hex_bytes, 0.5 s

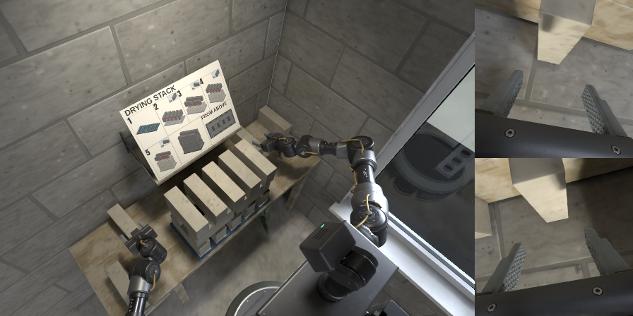R 184 1210 940, -56 54 63, -75 0 -66, 74. L -367 1209 441, -61 54 58, -69 1 -73, 74. Base. Camera 2068, 5 83 56, 100 -5 0

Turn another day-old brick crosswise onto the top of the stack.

91A8048B280080080053F9148088B980080080053E800800800
